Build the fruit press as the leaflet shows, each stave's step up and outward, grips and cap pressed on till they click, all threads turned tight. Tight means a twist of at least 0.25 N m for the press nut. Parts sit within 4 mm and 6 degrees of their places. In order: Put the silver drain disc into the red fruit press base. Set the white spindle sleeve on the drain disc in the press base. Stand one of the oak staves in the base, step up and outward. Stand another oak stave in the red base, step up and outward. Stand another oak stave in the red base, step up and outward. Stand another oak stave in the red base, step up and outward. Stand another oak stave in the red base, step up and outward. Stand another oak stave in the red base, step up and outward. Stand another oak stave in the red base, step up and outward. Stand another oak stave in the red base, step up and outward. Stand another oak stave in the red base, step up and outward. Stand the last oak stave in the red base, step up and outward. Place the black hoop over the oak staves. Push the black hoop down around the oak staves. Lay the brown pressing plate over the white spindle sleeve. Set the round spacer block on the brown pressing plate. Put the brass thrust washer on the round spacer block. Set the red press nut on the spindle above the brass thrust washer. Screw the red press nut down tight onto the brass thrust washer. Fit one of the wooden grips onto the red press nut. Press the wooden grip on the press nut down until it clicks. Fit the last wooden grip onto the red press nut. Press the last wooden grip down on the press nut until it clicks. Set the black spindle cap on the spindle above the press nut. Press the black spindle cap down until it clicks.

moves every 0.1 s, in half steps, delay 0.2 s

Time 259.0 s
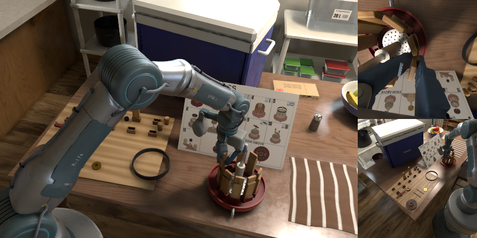C542 R540703426498600501415498553013e475585382

hold
hold
hold
R499496498500500500514
hold
hold
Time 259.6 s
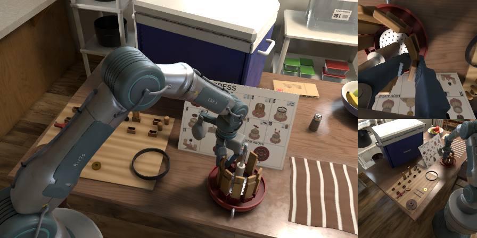C542 R540707426499600500415499553013e476587383

hold
R496486498
R494466499
R496436500
R498410501
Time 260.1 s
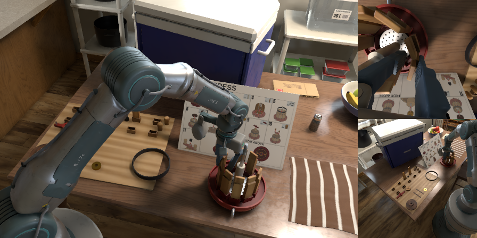C542 R540706426498600500415498553027e476586383

R497400502
R492404503500496500500
R479422516500488500500
R462444533500474500500
R440464556498460501500
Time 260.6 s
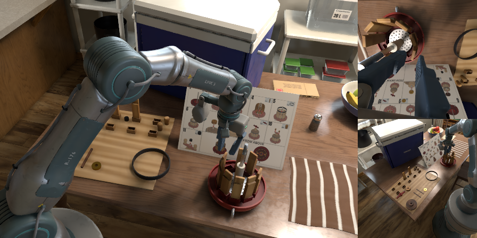C542 R539688427499600501415499553027e469578379

R421480574500448500500
R410494582500442500500
R406502584500438500500
R403510586500438500500
R403514588502438500500
